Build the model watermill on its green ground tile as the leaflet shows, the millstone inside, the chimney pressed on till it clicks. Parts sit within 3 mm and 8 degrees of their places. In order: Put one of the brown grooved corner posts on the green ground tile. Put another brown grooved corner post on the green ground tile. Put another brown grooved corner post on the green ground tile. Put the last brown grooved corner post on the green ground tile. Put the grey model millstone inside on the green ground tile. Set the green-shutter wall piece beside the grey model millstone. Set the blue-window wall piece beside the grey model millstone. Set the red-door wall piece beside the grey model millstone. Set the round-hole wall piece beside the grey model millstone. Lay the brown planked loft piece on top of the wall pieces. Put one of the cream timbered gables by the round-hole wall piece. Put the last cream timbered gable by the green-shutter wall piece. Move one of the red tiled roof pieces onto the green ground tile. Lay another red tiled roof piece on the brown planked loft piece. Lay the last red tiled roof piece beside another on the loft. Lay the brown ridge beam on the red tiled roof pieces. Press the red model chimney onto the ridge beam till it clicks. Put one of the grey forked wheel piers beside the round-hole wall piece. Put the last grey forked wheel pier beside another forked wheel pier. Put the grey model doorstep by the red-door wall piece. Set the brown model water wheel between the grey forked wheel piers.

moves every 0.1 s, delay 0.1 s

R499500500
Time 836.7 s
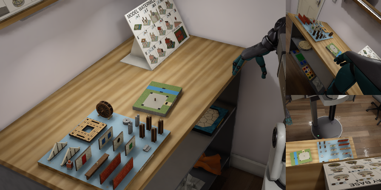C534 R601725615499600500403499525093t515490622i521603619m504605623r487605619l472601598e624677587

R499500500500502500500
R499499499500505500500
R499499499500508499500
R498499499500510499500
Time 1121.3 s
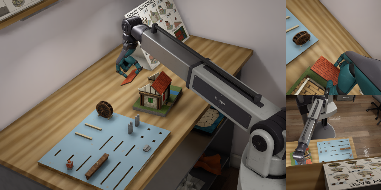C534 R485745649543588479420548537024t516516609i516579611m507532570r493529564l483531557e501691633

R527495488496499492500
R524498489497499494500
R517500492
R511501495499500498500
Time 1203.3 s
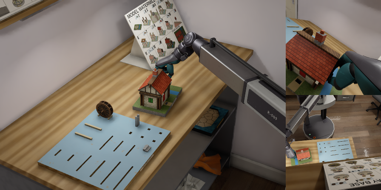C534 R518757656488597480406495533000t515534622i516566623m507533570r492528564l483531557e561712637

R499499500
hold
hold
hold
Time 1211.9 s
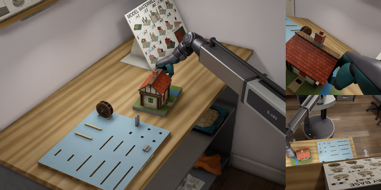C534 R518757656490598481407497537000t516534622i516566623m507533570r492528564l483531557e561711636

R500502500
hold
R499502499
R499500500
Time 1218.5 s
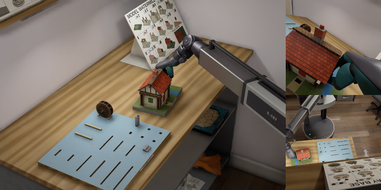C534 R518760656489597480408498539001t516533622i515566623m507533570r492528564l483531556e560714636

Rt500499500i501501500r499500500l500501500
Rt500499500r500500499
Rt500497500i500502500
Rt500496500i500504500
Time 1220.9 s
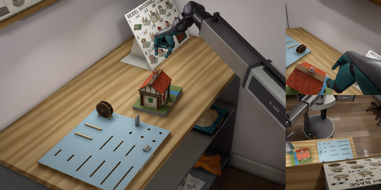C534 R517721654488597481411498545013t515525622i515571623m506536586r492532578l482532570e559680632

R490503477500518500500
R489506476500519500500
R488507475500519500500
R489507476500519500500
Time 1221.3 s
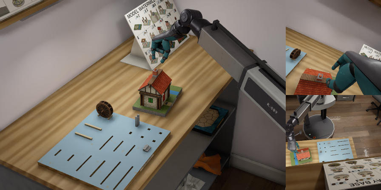C534 R512722644483597484427498569013t515525622i515570623m506536586r492532578l482532570e556681617

R489507475500519500500
R488507475500519500500
R488507475500519500500
R488507475500519500500
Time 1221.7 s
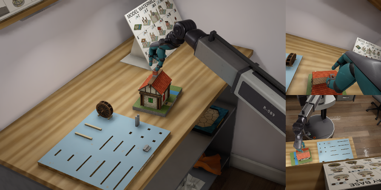C534 R508724635479597488446498584013t515525622i515570623m506536586r492532578l482532570e551684600

R489507475500519500500
R489507476500520500500
R488507476499519500500
R488508476499519500500
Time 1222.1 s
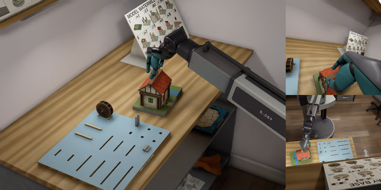C534 R503728624476597495475498597013t515525622i515570623m506536586r492532578l482532570e543687584

R488508476499519499500
R488508475500520499500
R488507475500519500500
R489507475500519500500
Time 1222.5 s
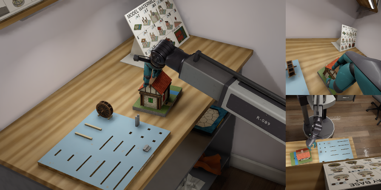C534 R499731614475597502503499600013t515525622i515570623m506536586r492532578l482532570e533689571

R488507476499519500500
R488508476499520500500
R488510477499519500500
R489514478499517500500
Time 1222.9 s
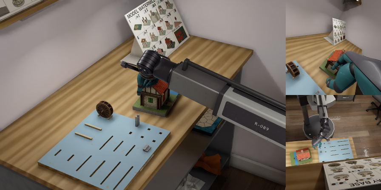C534 R494734604476597508531500595013t515525622i515570623m506536586r492532578l482532570e522691560

R491521482499514499500
R493528486499511499500
R495534492500507500500
R497535496500504500500
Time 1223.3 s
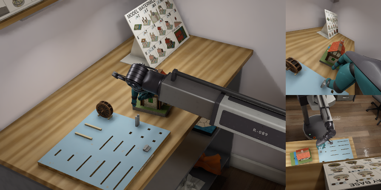C534 R491744597478597511549501587013t515525622i515570623m506536586r492532578l482532570e513698554

R499528499
R500517500
R500509500
R500505500
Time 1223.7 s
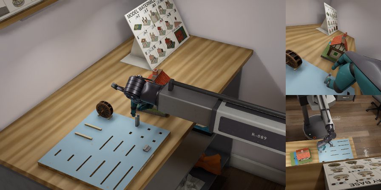C534 R490754596478597512551501586013t515525622i515570623m506536586r492532578l482532570e512708553

hold
R500501501
hold
hold
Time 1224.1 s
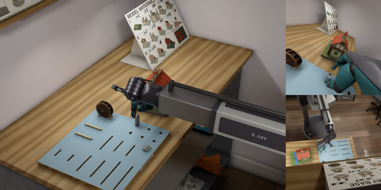C534 R491755596478597512551501586013t515525622i515570623m506536586r492532578l482532570e512709553

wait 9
R500506501500501500500
R500512501500502500500
R500514501
R499513500
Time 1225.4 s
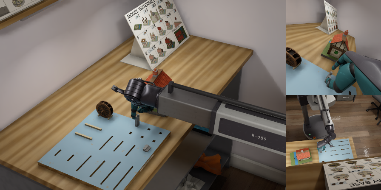C534 R491757596479597512552501585013t515525622i515570623m506536586r492532578l482532570e512711553

R499509500
hold
hold
Rt500503499
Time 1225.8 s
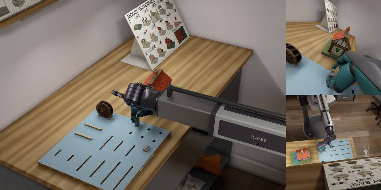C534 R490761596479597512552501585013t515525622i515570623m506536586r492532578l482532570e511714553

Rt500506500i500497500
hold
Rt500504500i500496500
Rt499505500i500496500
Rt499505500i500496500
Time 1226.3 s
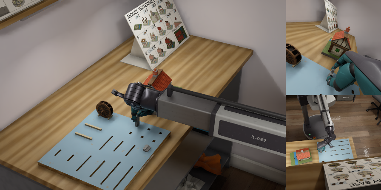C534 R490761596479597512552501585006t516530622i515568623m506536586r492532578l482532570e511714553

Rt499500500i500499500
Rt501506497i501493499m500500499r500499499
R500500501t502513494i502486497m500498496r500499496l501500497
Rt503519492i503482495l502499496
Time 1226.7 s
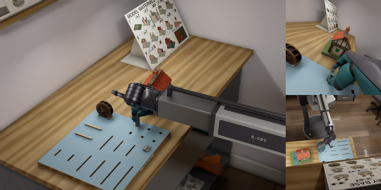C534 R490761596479597512552501585004t515531622i515566623m506536586r492532578l482532570e511714553

R500499500m500498496r500499496
R500494500t502517494i503482496m500498496r500499496l502499496
R500489500m500498496r500499496l501499496
R499487501m500499496r500499496l501499496
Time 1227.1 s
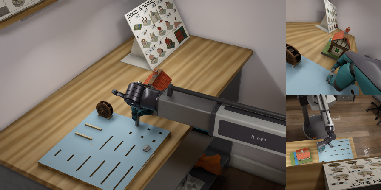C534 R491760596479597512552501585001t515533621i516565623m506534582r492530574l483531565e511713553

R499488501m500499496r500499496l501499496
R499491500i502484496m500499496r500499496
R500494500m500499496r500499496l500500498
R500497500m500499496r500499496
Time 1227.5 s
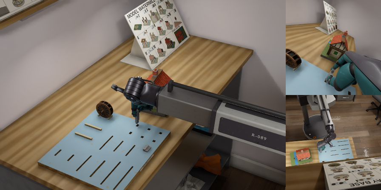C534 R491755596479597512552501585001t515532622i516563622m507532577r492529570l484530560e511709553

R500498501
Rt503518493m500500497r500500496l500501499
hold
R499500500
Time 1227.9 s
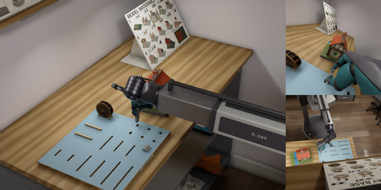C534 R491754596479597512552501585000t515532622i516563622m507532573r492528567l483530558e511708553

Rm500501498r500500497l501501499
hold
hold
R500492501
R500482501
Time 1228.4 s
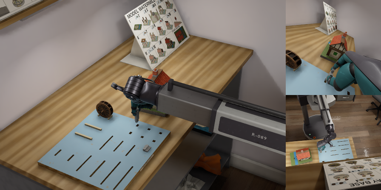C534 R490754596479597512552501585001t516532622i516563622m507533570r492528564l483531556e511708553

R499469503500499500500
R499463506500497500500
R499466513500493500500
R499474519500489500500
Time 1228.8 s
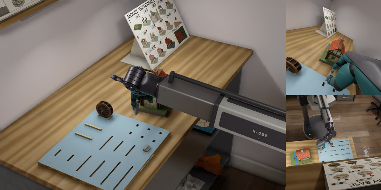C534 R490742597478597512551501586001t516532622i516563622m507533570r492528564l483531556e512699554

R498483526500486500500
R498489532500483500500
R499492535501481500500
R500494535501481500500
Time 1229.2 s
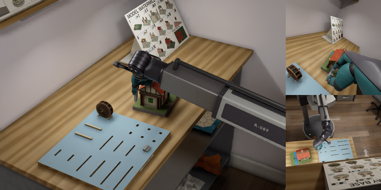C534 R490734607477597507533501594001t516532622i516563622m507533570r492528564l483531556e516691563

R501495534501481500500
R502495534501480500500
R504495533500480500500
R505495533500480501500
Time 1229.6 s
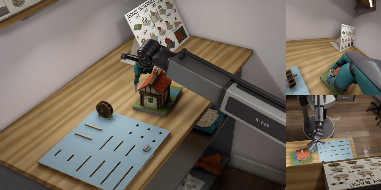C534 R490731621476597501505500600001t516532622i516563622m507533570r492528564l483531556e523689577

R506495532501481501500
R508495532501481500500
R510495531500480500500
R511495530500480500500
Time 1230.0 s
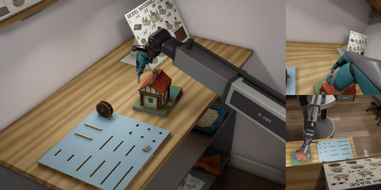C534 R493729634477597495477499597001t516532622i516563622m507533570r492528564l483531556e531687593

R513494528500481501500
R516494527500481501500
R519495526501481500500
R522495525501480500500
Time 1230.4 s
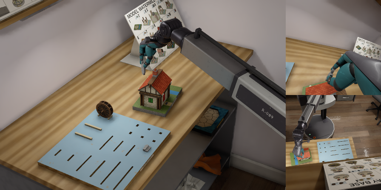C534 R499727646479597489450499587001t516532622i516563622m507533570r492528564l483531556e540685610

R524494523500480500500
R526494522500480500500
R526495522500481500500
R526497522500481500500
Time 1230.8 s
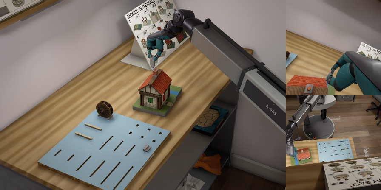C534 R509724656483597485428498569001t516532622i516563622m507533570r492528564l483531556e551683626

R523502519500483500500
R519508516500485500500t503519493
R514519512500489500500
R510530509500492499500
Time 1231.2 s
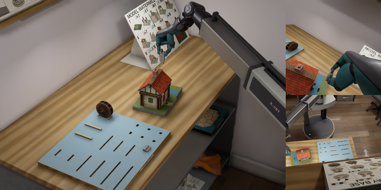C534 R519725664487597482413498549001t516532622i516563622m507533570r492528564l483531556e561683641

R505542504
R501549501
R499548499500500500500
R499541499
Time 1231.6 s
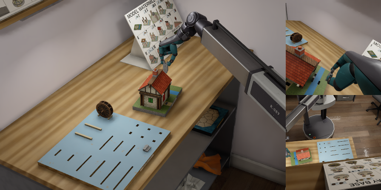C534 R522741666489598481409498542001t517532622i516563622m507533570r492528564l483531556e563697645

R499528499
R500516499
R499508499
R499504500
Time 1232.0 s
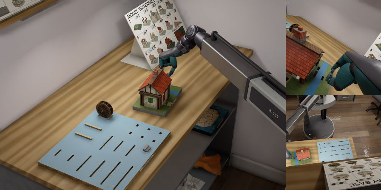C534 R522754666489597481409498542001t517532622i516563622m507533570r492528564l483531556e564709645

R499502500
hold
hold
hold
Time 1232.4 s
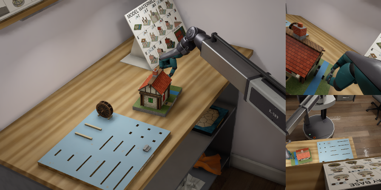C534 R522755666489598481409498542001t517532622i516563622m507533570r492528564l483531556e563710645

hold
hold
R499499499
hold
hold
R499500499
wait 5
R497500496
R495501493500499500500
R495502493
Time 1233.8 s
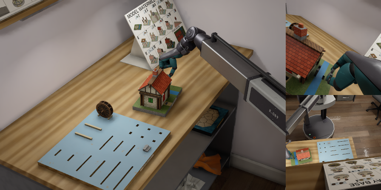C534 R522755666489598481409498542001t517532622i516563622m507533570r492528564l483531556e563710644

R496501495
R497501496
hold
hold
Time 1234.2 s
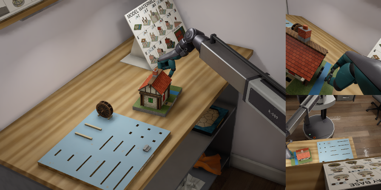C534 R520756663489598481409498542001t517532622i516563622m507533570r492528564l483531556e562710642

hold
R499500499
R499501499
hold
R500501500
R500502500
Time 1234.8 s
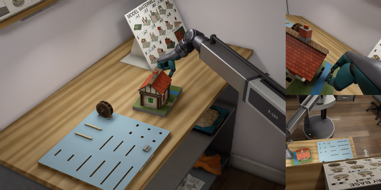C534 R520756663489598481409498542001t517532622i516563622m507533570r492528564l483531556e562710642

R499502499
R499502499
R499502499501500499500
R499502500
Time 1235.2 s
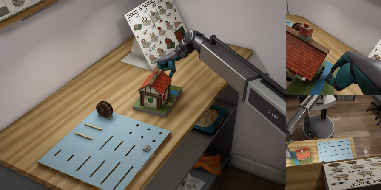C534 R520757663489598481409498542001t517532622i516563622m507533570r492528564l483531556e562711642

R499503500
R500504500
R500504500
R499503499
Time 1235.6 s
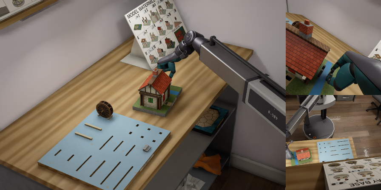C534 R521759663490598481409499542001t517532622i516563622m507533570r492528564l483531556e562712642

R499504499
hold
hold
hold
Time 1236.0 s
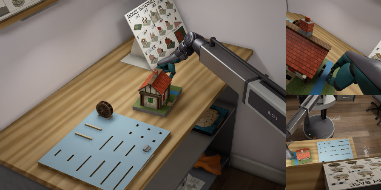C534 R520760663490598481409499542001t517532622i516563622m507533570r492528564l483531556e562713641

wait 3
Rt501519493i502485496
hold
Rt501513495i501489497
Rt500504499i500497500r500500499
R499500500t501500500i500501500r500500499
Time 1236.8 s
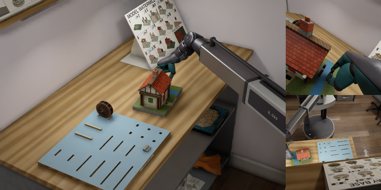C534 R520760663490598481409499542001t516532622i516563622m507533570r492528564l483531556e562713641

Rt501500500r499500500
Rt500499500i500501500r499500500
Rr500500499
Rt500497499i500503500r500500499
Rt500493499i500507500m500500503r500500503l500500502
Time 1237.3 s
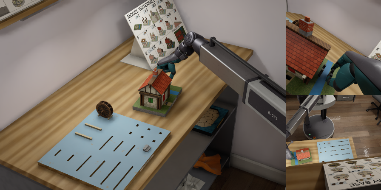C534 R520760663490598481409499542004t517529622i516565623m507533570r492528564l483531556e562713641

Rt499494499i499506500m500501510r499501507l500500509
Rt499497500i499503500m500501507r499501505l500500506
Rm500502510r499502509l499501509
Rm500502506
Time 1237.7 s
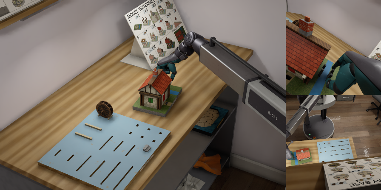C534 R520760663490598481409499542013t516524621i515571623m507533578r492529571l483531562e562713641

Rm500503505r500502506
Rm500501503r500501503l500501502
Rm500501503l500501504
R499499500
R499495500m499501502
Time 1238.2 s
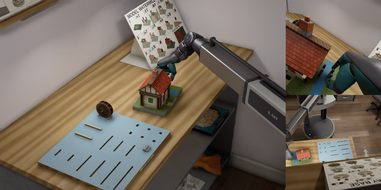C534 R520760663490598481409499542014t516524622i515571623m507536585r491531577l482532568e562713641

R500489500
R500484501
R500482501
R499485500
